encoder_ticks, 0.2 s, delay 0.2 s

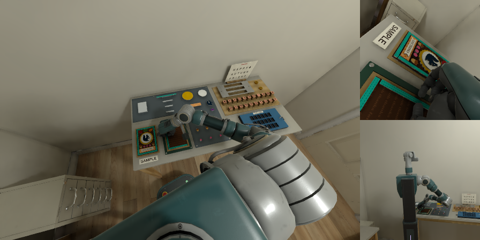R joints 7 43 -35 112 62 -57 -39, 385 -86 5, 2 5 -100, 32 95 5, 4, tips 17 31 107, 19 57 108, 7 44 67, -10 41 60, -21 40 55. Torso joints 787. Base. Head -28 60. Camera 111 -35 667, 44 -23 -87, -46 -89 0
2125,2541,1655,3319,2759,1401,1607,4,17,31,107,19,57,108,7,44,67,-10,41,60,-21,40,55,787,0,0,2048,1733,2736

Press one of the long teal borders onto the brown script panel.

2159,2548,1630,3339,2695,1314,1678,7,17,31,106,18,62,108,6,44,74,-10,41,64,-21,40,58,787,0,0,2048,1733,2736
